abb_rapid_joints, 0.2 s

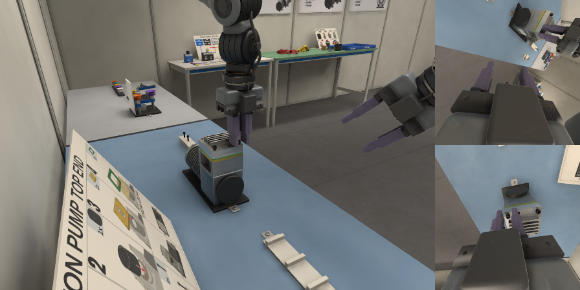R joints 82 -2 -116 89 -64 -7 113, 376 45 176, -1 0 -100, 92 -38 0, 20. L joints 52 85 -92 116 -36 22 115, 300 283 227, 0 -71 -71, 0 -71 71, 58. Torso joints 656. Base. Camera 854 408 434, -67 -61 -42, -66 75 -3
T_ROB_R: MoveAbsJ [82.0,-1.5,-115.9,88.6,-64.2,-7.0,112.8], vmax, fine, tool0;
T_ROB_R: g_MoveTo 19.9;
T_ROB_L: MoveAbsJ [52.4,84.9,-92.1,115.8,-35.6,22.1,115.3], vmax, fine, tool0;
T_ROB_L: g_MoveTo 57.7;
Set_torso [656.4];
Set_base [0.0,0.0,0.0];

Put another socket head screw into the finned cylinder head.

T_ROB_R: MoveAbsJ [83.8,0.0,-115.1,91.9,-65.1,-6.7,114.3], vmax, fine, tool0;
T_ROB_R: g_MoveTo 25.9;
T_ROB_L: MoveAbsJ [52.5,85.0,-92.1,115.9,-35.7,22.1,115.4], vmax, fine, tool0;
Set_torso [655.3];
